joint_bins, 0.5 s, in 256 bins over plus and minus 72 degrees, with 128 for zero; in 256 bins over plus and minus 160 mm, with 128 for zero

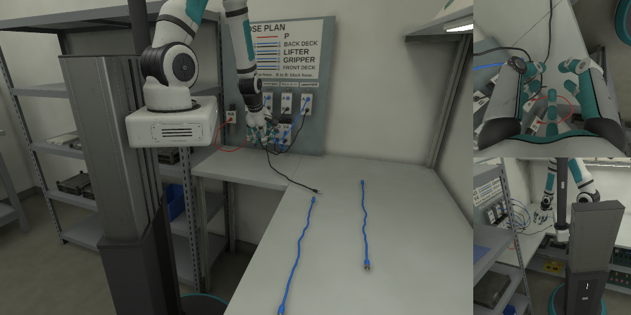R joints -47 24 140 -16 -11 -97, 347 328 201, 26 35 -90, -93 36 -12, 45, tips 0 -30 146, 29 -9 147, 18 25 147, -18 25 146, -29 -10 147. Torso joints 895. Base. Camera 224 -713 530, 1 93 -37, 100 -2 -2

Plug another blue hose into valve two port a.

145 127 125 118 151 150 73 128 128 128 128 128 128 128 128 128 128 128 128 128 128 128 128 128 128 128
